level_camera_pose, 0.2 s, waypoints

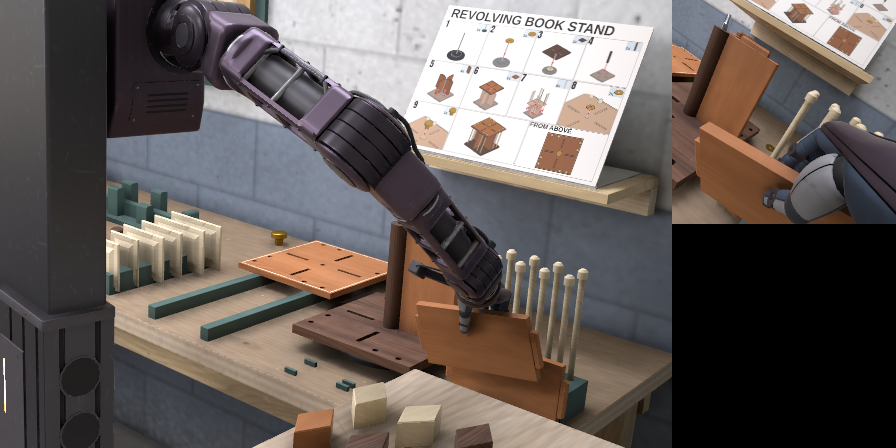R 234 539 1411, -5 93 36, 49 -29 82, 6, tips 14 28 104, 20 47 106, 4 47 105, -11 46 102, -23 45 92. Base. Camera 696, 2 27 96, 100 -6 0
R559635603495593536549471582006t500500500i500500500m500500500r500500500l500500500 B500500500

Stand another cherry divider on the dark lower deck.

R549632606519589541527455585000t501531485i496480490m500495497r501497498l501499499
